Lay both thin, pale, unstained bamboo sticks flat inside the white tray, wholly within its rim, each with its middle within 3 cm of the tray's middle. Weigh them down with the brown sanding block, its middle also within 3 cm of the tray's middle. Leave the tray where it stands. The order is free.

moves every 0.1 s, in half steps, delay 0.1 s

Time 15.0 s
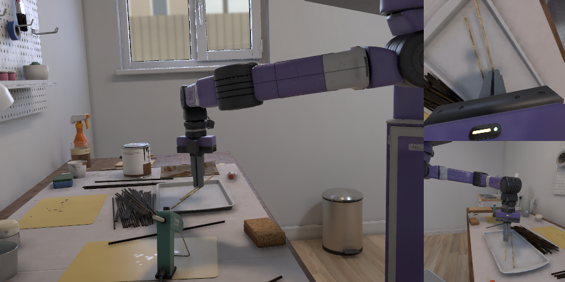C509 R487583575500600500595500468003e515506495

hold
hold
hold
R499510504
R495524506
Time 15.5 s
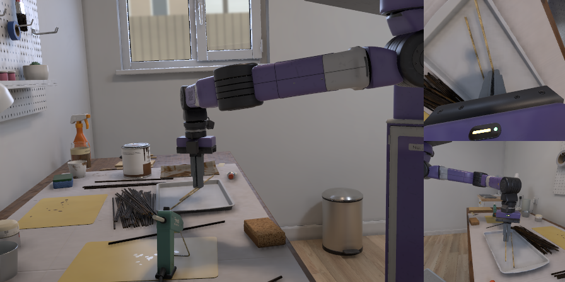C509 R487584576500600500595500468003e515507496

R496528505500502500500
R499524502
R502518501
R502510501
hold
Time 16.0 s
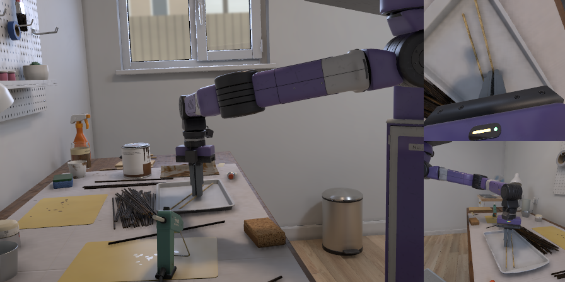C509 R486591576500600500595500468003e516511497

R501500498500500500519
hold
hold
hold
R502498501
hold
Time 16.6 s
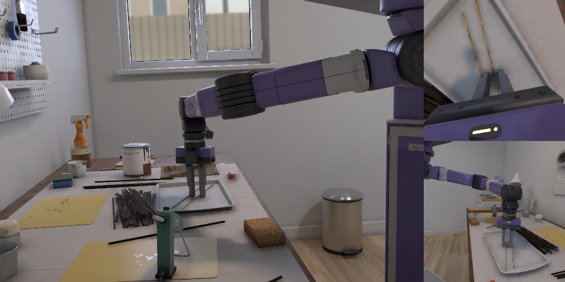C509 R486591576500600500595500468022e516511497

hold
hold
R501480498
R504460495502500501540
R508438486502498501540e492462478
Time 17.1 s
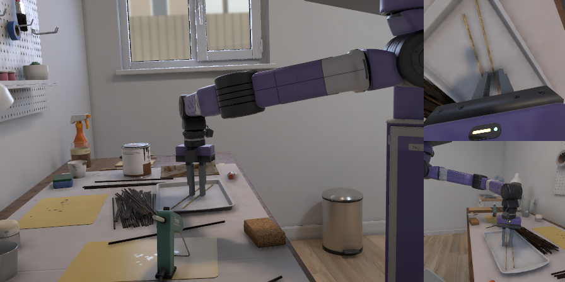C509 R486587576500600500595500468022e515509496

R515428471500496500540
R527438443498492499540
R539458418498488499536
R543478406500484500500e503490398
R546492402501482498500e510496396
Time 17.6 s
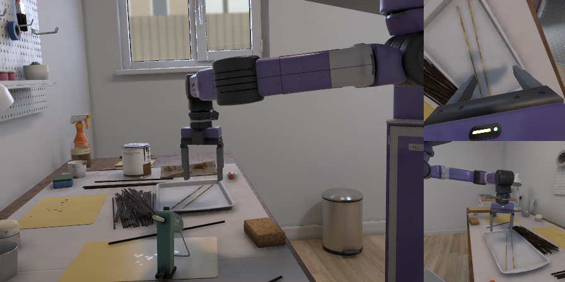C509 R493574560499600500597501476090e514502477

R548498400500480497500e516498398
R546500402498480499500
R546500402498480499500
R546498402500480497500
R546498402500480497500e542500401
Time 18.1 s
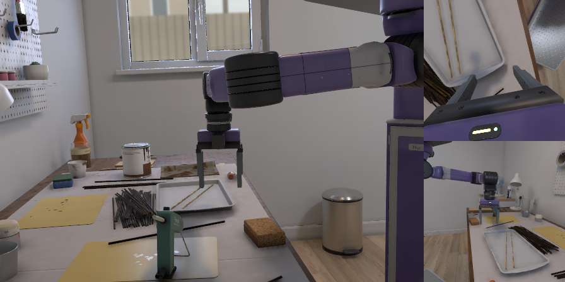C509 R506574533499600501600501495090e521503449

R546498402498482499500e547492405
R545500403498482499500
R545502403498480499500
R545504403498480499500
R544508405498482499500e574502416
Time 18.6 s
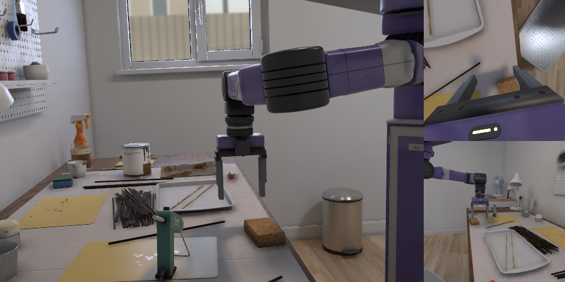C509 R518575506499600500599500513090e537503423

R540512417500486500500e572498427
R533516432500492500500
R524514450500496497500
R515510468
R507506485
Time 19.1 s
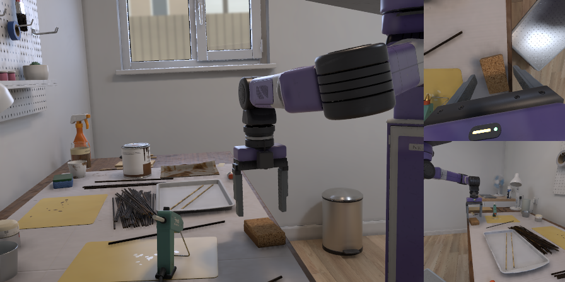C509 R525579489500600501598500520090e553504409

hold
hold
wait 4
R499498502
hold
hold
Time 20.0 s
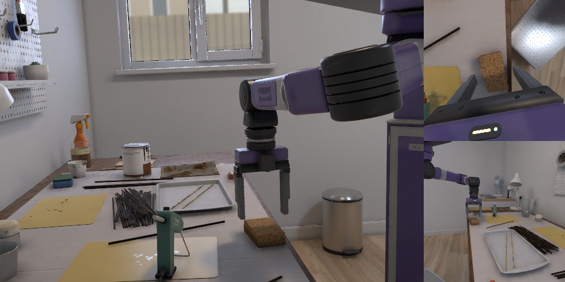C509 R525579489500600500598500520090e553504409

hold
R501510496
R501522488499500502500
R500530490
R501534496
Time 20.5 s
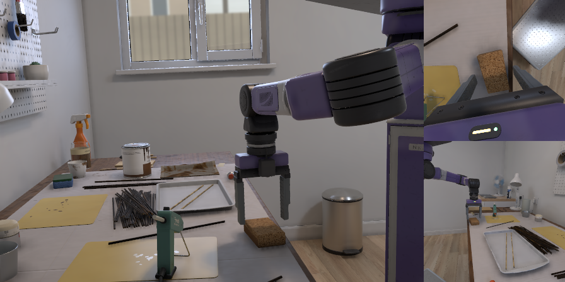C509 R525584487500600500598500520090e555507408

R501530498
R501518498
R500510500
R500506500
R500504500
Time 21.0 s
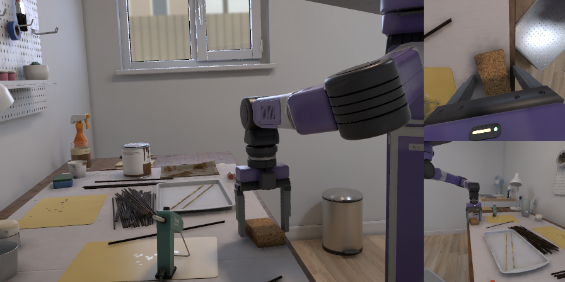C509 R525589487500600500598500520090e555510408

hold
hold
R502498501
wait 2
R500498500500500500460
R500498500500500500460
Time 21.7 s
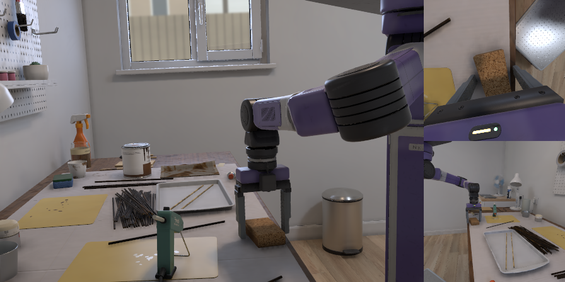C509 R525590487500600500598500520084e556511408

R500498500500500500460
R502498501500500500460
R502494501500500500490
R502480501500500500490
R499460502500500500490
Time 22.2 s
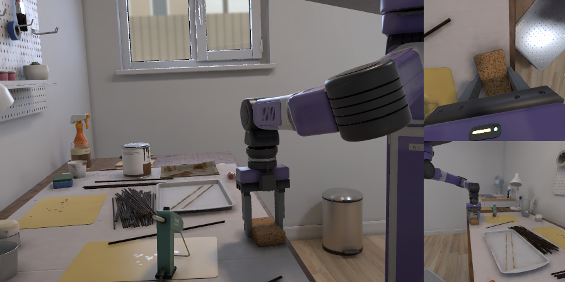C509 R526588487500600500598500520061e556510408

R495434509e488460503
R491418521e475448509
R478434551e446462536
R463460580e421482565
R453480595e412490583
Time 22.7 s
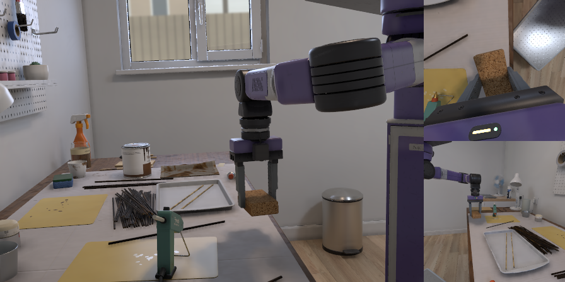C509 R520572497500600500598500520061e544500416

R451494601e418498588
R451498601
R451498601
R451498601
R452498600e452498594
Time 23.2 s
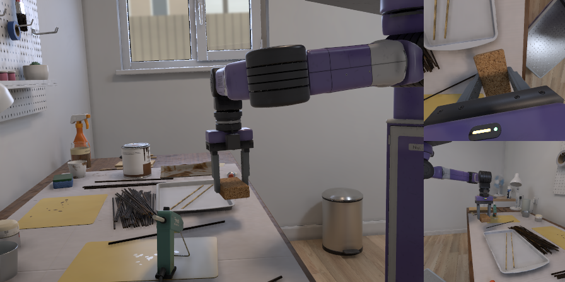C509 R507572525501600499598499520061e525501442

R452498600
R452498600
R452498600
R451498599e477498604
R451504599e483496606
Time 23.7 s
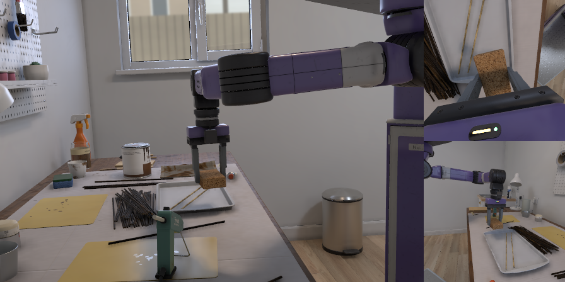C509 R494572552501600499598499520061e515501470

R452510597e490504607
R459522585e497510594
R465530567
R475530544
R485522526
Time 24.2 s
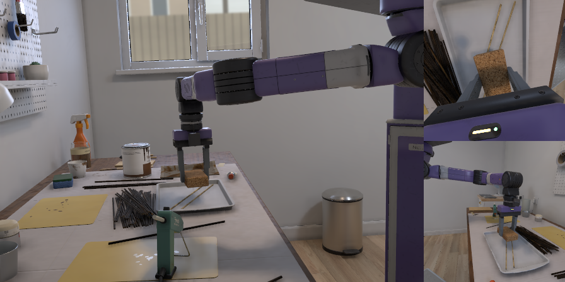C509 R483579573501600500598499520061e514504494

R493510512
hold
R501498498
hold
R501498498
hold
R502498497
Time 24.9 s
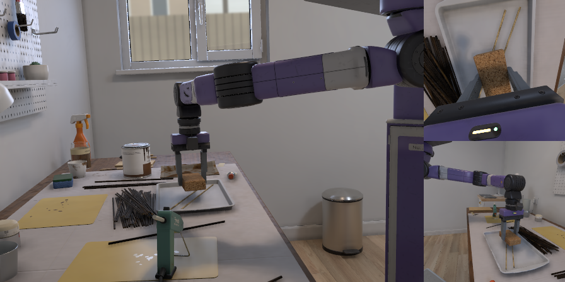C509 R482580575500600500598500520061e515505496

hold
R502496497
R501496498
hold
hold
R500510503
